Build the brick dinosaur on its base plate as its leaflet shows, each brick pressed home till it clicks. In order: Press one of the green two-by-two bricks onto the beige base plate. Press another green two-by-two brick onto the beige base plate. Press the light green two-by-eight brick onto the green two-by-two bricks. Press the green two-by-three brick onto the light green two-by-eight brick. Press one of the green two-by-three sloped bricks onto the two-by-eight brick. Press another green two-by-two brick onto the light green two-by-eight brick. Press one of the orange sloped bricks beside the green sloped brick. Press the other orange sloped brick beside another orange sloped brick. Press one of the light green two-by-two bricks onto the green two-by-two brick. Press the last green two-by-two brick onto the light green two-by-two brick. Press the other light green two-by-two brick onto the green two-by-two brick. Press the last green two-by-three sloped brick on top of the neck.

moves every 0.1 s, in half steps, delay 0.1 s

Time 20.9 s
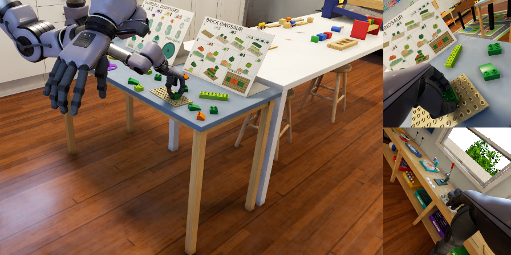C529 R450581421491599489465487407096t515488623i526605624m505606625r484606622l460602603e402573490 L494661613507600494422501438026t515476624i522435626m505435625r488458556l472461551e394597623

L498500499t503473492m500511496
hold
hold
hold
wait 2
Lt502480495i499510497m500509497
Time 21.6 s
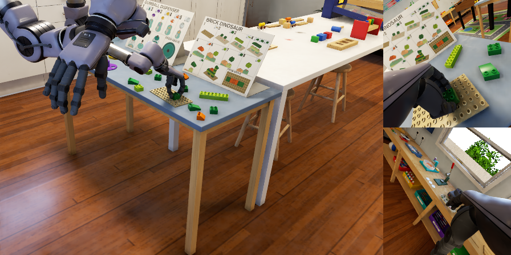C529 R450581421491599489465487407096t515488623i526605624m505606625r484606622l460602603e402573490 L494661613506600494422501438027t515476624i522435626m505435625r488457555l472460550e394598623

L501500498t501493499i500504499m500503499
Lt500501500i500499500m500499500
hold
L500500500i500499500m500499500
L500496500t500501500i500499500m500499500
L500482500t500503500i500497500m500497500
L501468503500502500500t500506500i501492500m500492500r500501503l500501503
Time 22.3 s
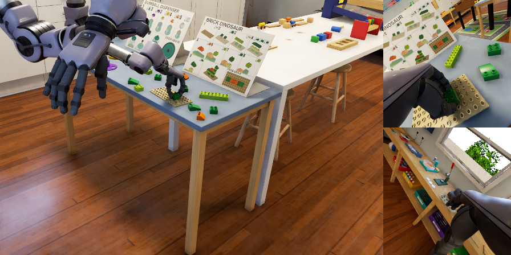C529 R450581421491599489465487407096t515488623i526605624m505606625r484606622l460602603e402573490 L494660613506600494422501438031t515479624i522433626m505433625r488457555l472460550e394598623

L507464517500512500500t500508500i501489500m500490500r500501505l500501504
L512468533500524500500t500508500i501489500m500490500r500501505l500501504
L517476547500532500500t500504500r500501505l500501505
L518486549500534500500t501501500r500501505l500501504
L520494550497534501500r500501505l500501504
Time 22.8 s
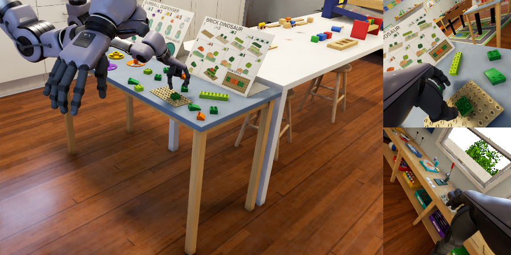C529 R450581421491599489465487407096t515488623i526605624m505606625r484606622l460602603e402573490 L496652620505600493412501453053t514488624i523420626m505421625r489459562l473462556e394595633

L519498552497532501500m500499500
L520502553500532500500
L520506550500532500500
L518510545500530500500
L513512536500524500500
